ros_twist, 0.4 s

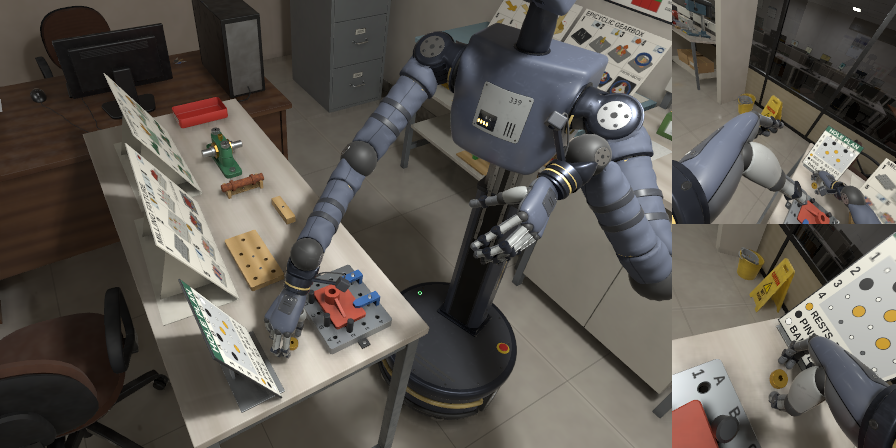R 722 -106 20, 0 0 -100, 97 26 0, 45, tips 15 17 124, 24 77 125, 6 77 125, -10 41 66, -21 40 59. L 517 165 436, 46 -69 -56, -84 -55 -1, 96, tips 15 12 123, 21 -106 124, 4 -106 125, -13 -107 122, -28 -104 102. Camera 1145 386 995, -56 -48 -68, -68 74 3

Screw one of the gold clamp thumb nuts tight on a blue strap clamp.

right_twist: {linear: {x: -0.002, y: 0.000, z: -0.006}, angular: {x: 0.00, y: 0.00, z: 0.00}}
right_gripper: {position: 0.045}
right_thumb: {thumb_x: 0.000, thumb_y: 0.000, thumb_z: 0.000}
right_index: {index_x: 0.000, index_y: 0.000, index_z: 0.000}
right_middle: {middle_x: 0.000, middle_y: 0.000, middle_z: 0.000}
right_ring: {ring_x: 0.000, ring_y: 0.000, ring_z: 0.000}
right_little: {little_x: 0.000, little_y: 0.000, little_z: 0.000}
left_twist: {linear: {x: 0.000, y: 0.000, z: 0.000}, angular: {x: 0.00, y: 0.00, z: 0.00}}
left_gripper: {position: 0.096}
left_thumb: {thumb_x: 0.000, thumb_y: 0.000, thumb_z: 0.000}
left_index: {index_x: 0.000, index_y: 0.000, index_z: 0.000}
left_middle: {middle_x: 0.000, middle_y: 0.000, middle_z: 0.000}
left_ring: {ring_x: 0.000, ring_y: 0.000, ring_z: 0.000}
left_little: {little_x: 0.000, little_y: 0.000, little_z: 0.000}
